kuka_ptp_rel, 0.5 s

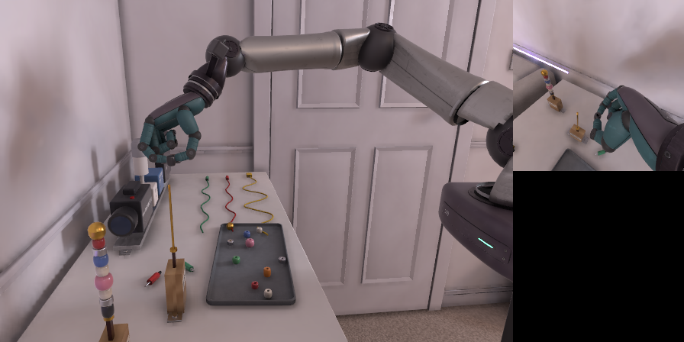R joints 54 64 80 79 -42 46 8, 657 0 242, -10 41 -91, 97 24 0, 3, tips 18 33 107, 18 58 108, 6 45 63, -10 43 56, -22 42 51. Torso joints 626. Base. Camera 507 572 401, 1 -96 -28, -100 -1 0

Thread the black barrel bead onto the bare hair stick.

PTP_REL {A1 -1.43, A2 0.18, A3 -0.11, A4 1.13, A5 -1.66, A6 -1.23, A7 2.45}
GRIP(0.0)
